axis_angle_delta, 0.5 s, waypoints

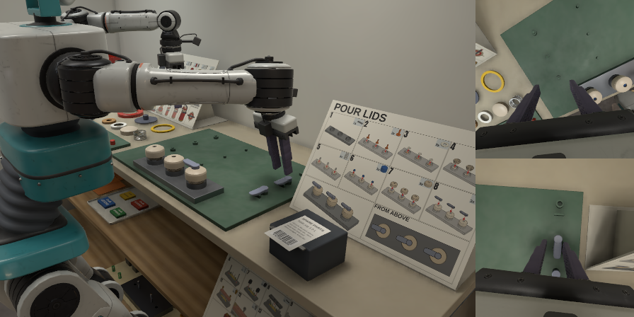R 568 -226 65, 23 -2 -97, -10 -100 0, 37. L 503 210 183, 1 0 -100, -35 -94 0, 70. Base. Camera -210 -927 528, 61 70 -39, 75 -66 -1

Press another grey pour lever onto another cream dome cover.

right position: 1.7 -0.9 -0.4; rotation: -0.06 -0.05 1.00 5.6
left position: 0.0 0.0 0.0
base: 0.0 0.0 0.0
